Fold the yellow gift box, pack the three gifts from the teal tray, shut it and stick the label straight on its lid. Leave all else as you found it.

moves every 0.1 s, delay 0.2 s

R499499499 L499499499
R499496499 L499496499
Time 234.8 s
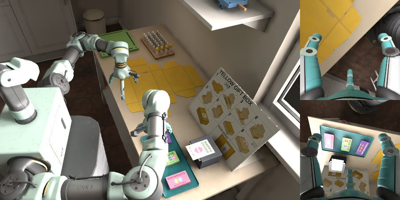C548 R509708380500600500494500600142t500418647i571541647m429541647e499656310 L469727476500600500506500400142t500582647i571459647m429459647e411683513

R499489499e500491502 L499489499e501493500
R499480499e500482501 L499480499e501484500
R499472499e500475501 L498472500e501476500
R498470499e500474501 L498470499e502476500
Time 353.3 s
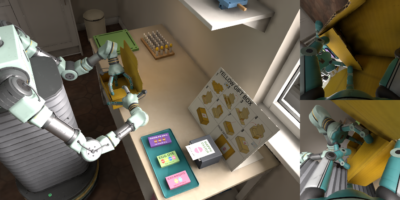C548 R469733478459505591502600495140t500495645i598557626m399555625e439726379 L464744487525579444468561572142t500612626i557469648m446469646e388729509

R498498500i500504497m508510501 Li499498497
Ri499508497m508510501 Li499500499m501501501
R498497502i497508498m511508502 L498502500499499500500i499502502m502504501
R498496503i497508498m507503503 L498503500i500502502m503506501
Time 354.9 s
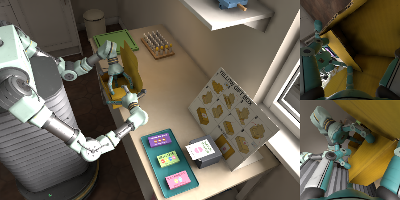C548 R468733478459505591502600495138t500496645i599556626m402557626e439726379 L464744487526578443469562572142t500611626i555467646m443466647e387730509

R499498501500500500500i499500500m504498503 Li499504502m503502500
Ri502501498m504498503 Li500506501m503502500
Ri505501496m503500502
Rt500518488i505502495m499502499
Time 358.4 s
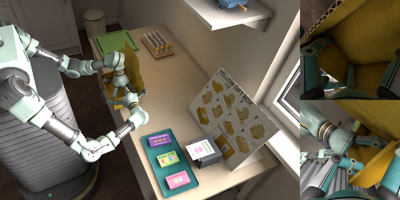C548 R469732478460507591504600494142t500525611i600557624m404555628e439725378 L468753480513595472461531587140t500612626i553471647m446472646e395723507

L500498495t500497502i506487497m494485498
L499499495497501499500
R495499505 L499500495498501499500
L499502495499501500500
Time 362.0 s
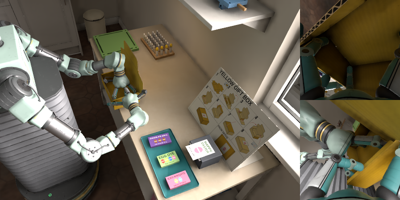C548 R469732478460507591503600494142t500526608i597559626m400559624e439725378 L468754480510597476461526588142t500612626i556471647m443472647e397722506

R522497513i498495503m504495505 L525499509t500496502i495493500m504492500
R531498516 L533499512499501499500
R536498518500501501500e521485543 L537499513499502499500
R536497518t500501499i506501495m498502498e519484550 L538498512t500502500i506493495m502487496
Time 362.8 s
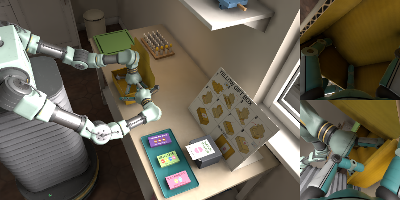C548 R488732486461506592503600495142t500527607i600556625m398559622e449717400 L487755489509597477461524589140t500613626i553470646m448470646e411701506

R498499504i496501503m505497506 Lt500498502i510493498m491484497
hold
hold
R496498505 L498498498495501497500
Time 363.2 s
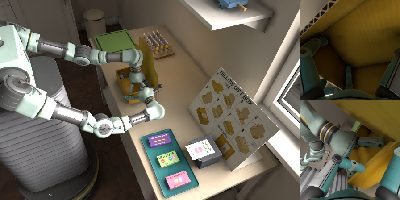C548 R490731487461506592503600494142t500527606i602558622m400558624e450716403 L489755490509597478461524589142t500613626i560465643m447464644e413698505

R496497505 L497498501492501496500t500497501i489507505m498508503
R496496504 L496499503490501496500i490506505m498514504
Ri496498505m503497504 L495502504491501496500t500495503i490507505m499518504
R498496503i495497505m504496505 L495504504492501497500t500493504i496503501m501507502
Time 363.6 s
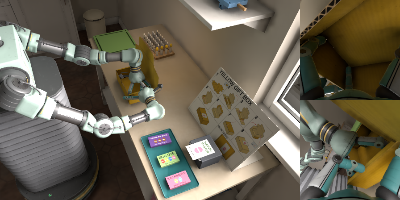C548 R490731487461507592503600494142t500528606i601558623m400558624e450716403 L489754491511596474462528588142t500613625i559466646m444465646e411700508

R499496502m504495505 Li501500499m502496499
R500496500i496497505m504495505 Lt500494504i502498498m502491498
Ri495496505m505496505 Li503498499m501493498
Lt500497504m500496499
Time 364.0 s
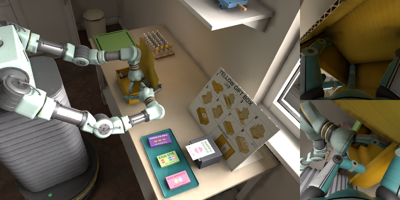C548 R490731487461506592503600495142t500528605i598556626m402555627e450716403 L489753492513595472462531587138t500610626i553470648m445474648e411701509

Lt500498503
R498499501500500500500 L498499501500500500500t500499503
Lt500497503
Lt500494504
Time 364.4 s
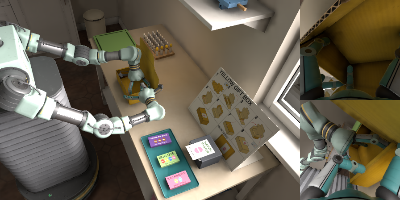C548 R491731486461506592503600495142t500528605i596554629m404553629e450716402 L489753492513595472462531587142t500611627i555469647m446469647e411701509

Ri503504496m497505496 Lt500497502
Ri504505495m497507495 Lt500497502
R498497499i503506495m497507495 L497499499497500499500t500497502
R499496496i504505495m498504496 L497501498494501497500t500498502
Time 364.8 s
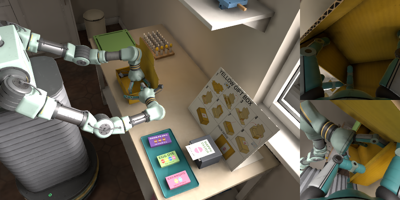C548 R491731486461506592503600495142t500528605i595555629m403555628e450716402 L489753492512596473462529588140t500608630i555469647m446469647e411701509

R500495492i504503495m500499500 L496503498491501497500t500497502
R503495487i504500497m501497502 L496505498492501497500
R503497489i500497502m500497501
R498500505i499497502 L499500500501500500500t500495504
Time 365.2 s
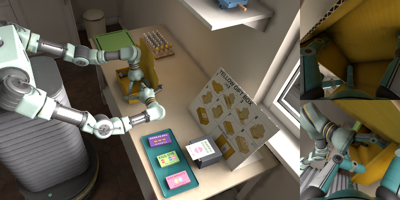C548 R491730484461506592503600495142t500528605i599560624m403558626e451715401 L489752492514594469463534587141t500610629i555469647m446469647e410702510

Ri497498503
Ri498499502 L499498500t500495504
hold
L497498500497500499500t500497502
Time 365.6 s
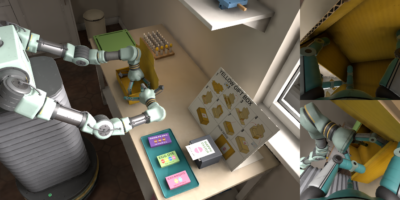C548 R491731485461506592502600495142t500528605i598557626m404556628e451716401 L489753492513595472463531588139t500607631i555469647m446469647e410702509

R500498496 L497501499496500499500t500499501
R504497487e503496501 L497505499494500499500t500499500
R507496476499501499500e503497494 L496503500493500499500t500499500
R509494467498501496500 L495497502t500498501
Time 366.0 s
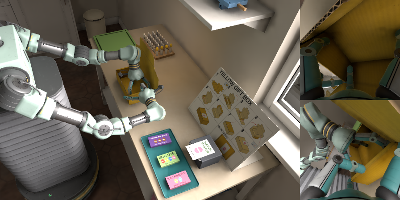C548 R491730484461506592503600495142t500528605i598557626m404556628e451715401 L489752492514594470463533587140t500608630i555469647m446469647e410702510

R509490462494502490500 L494488503495500499500t500497502
R506484460488504482500 L495478503497500499500t500496503
R501480459483505476500 L496469503t500497502
R497477461481505471500 L496461501502500501500t500503497
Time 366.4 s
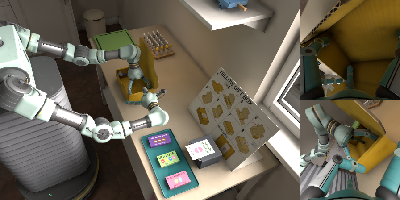C548 R496729472464513592510599490142t500528605i598557626m404556628e451715389 L488750492514593467464536586139t500607631i555469647m446469647e409703511

R496477465480503467500 L495455500505500502500t500505495
R493477474482497468500 L496454500506500502500t500506495
R490478483486490471500 L494461503506500502500
R487479488490482472500 L489470513505500502500
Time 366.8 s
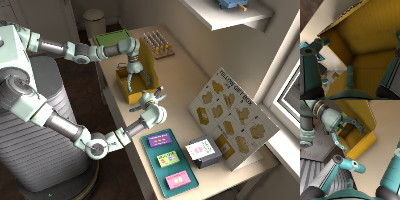C548 R497722457480545587545583467142t500528605i598557626m404556628e449712370 L487736493513595470463533587140t500609628i555469647m446469647e412698512

R486480488492474471500 L482476524504500502500e498493524
R486481486494468468500 L473481538503499502500e489496546
R487482483495463467500 L466484549503499501500e481492566
R489484481495461467500 L461486557502499501500e473489573
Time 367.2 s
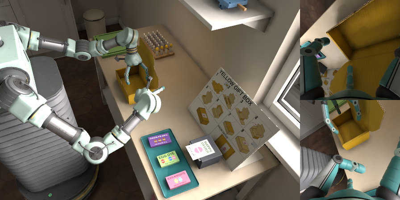C548 R493715451481562576579555474142t500528605i598557626m404556628e453705367 L483726498511597476462526589142t500611627i555469647m446469647e410696520

R493486480494461468500 L457487560502500502500e467485572
R497489481494465470500 L457489558502500502500
R500491482494470472500 L458489554502500502500
R500495483493478475500 L459491548502499502500
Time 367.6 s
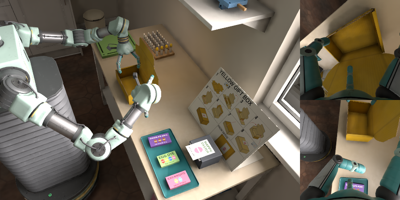C548 R490710444477575561597516517142t500528605i598557627m404556628e456698367 L468721518509598480461522589142t500611627i555469647m446469647e398691547

R499498484491486478500 L459490544502499502500
R493506480485493483500e498496491 L459491541503499502500
R486515473476498487500e499490487 L457491540503500502500e463486535
R478525465467501492500 L456492537503500502500
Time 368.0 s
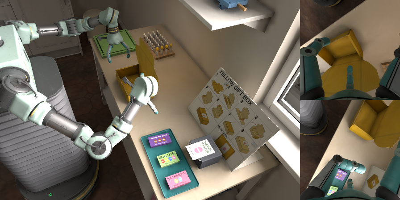C548 R490710437488586549590489543142t500528605i598557627m404556628e456695364 L453718536508598483459519589142t500611627i555469647m446469647e383687563

R473531460461503495500 L455492535503499502500
R477525467468503497500 L453493534503499502500
R487513481482502499500 L451494534504499502500
R495503494494501500500 L449495532504500502500
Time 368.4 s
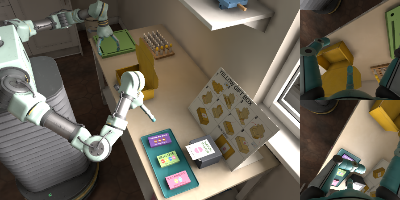C548 R483720423499600510589496545142t500528605i598557627m404555628e457686357 L436715549506599487458514590142t500611627i555469647m446469647e367682574

L447495531504500502500e451494518
L446496529503499502500
L444496528504499502500
L443497527504499502500
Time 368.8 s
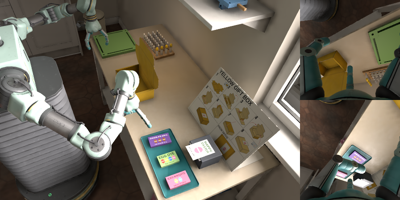C548 R482722420500600500590500544142t500528605i598557627m404555628e458684357 L417714561504600492458509590142t500611627i555469647m446469647e348679581

L442497526504499502500
L456498519
L477498509
hold
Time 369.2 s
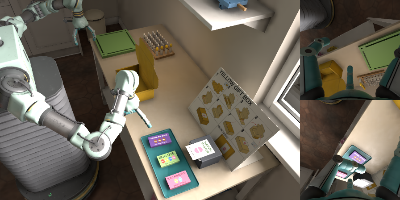C548 R482722420500600500590500544142t500528605i598557627m404555628e458684357 L396713570502600497456504590142t500611627i555469647m446469647e326675583

L500499499
hold
L499499499501500500500
Lt500498502i502499500m498499500
